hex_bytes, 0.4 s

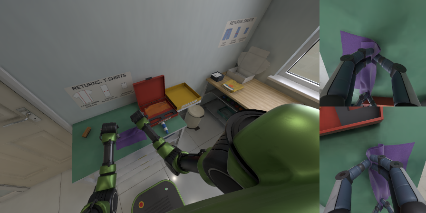R -171 790 470, 0 100 0, 39 0 -92, 0, tips 0 -13 144, 12 2 145, -12 1 146. L -336 790 381, 0 100 0, -51 0 86, 0, tips 0 8 145, 12 -6 146, -12 -5 147. Base. Camera 1615, 0 75 66, 100 0 0

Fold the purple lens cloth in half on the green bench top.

8719FA533800800800FFB8008008008008008008008008007D4630532800800800FFF800800800800800800800800800800800800
